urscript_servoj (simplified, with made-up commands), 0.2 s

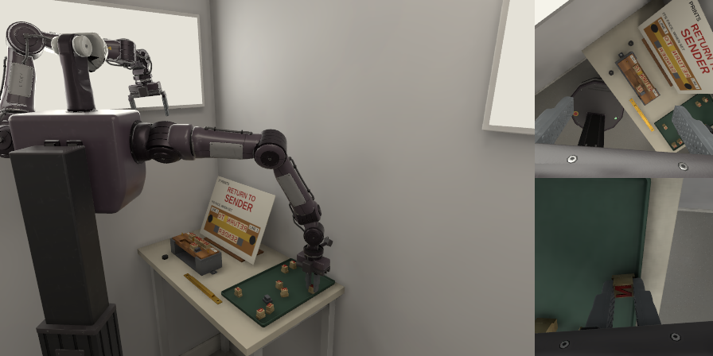R joints 48 89 -114 69 -25 19 -61, 187 -669 30, 0 0 -100, -60 -80 0, 20. L joints 165 0 -131 88 -38 68 -165, 451 -43 613, 13 -9 -99, 9 -99 10, 110. Torso joints 870. Base. Camera -885 -577 738, 96 6 -28, 6 -100 -1
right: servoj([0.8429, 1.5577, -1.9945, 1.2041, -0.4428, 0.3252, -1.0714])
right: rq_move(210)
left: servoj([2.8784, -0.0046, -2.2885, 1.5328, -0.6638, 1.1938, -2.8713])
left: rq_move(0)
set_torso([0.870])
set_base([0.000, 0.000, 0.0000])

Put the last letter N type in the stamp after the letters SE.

right: servoj([0.8552, 1.5832, -1.9801, 1.2324, -0.4663, 0.3053, -1.0861])
right: rq_move(230)
